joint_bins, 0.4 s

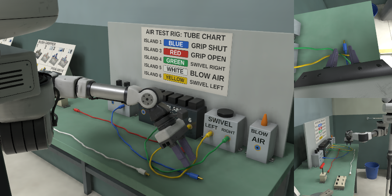R joints -62 89 94 126 83 51 19, 657 -140 56, 13 -60 -79, -98 -20 -1, 32. Torso joints 602. Base. Camera 16 -583 521, 68 66 -33, 69 -72 -1

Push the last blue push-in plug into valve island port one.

132 124 136 127 136 123 127 75 128 128 128 128
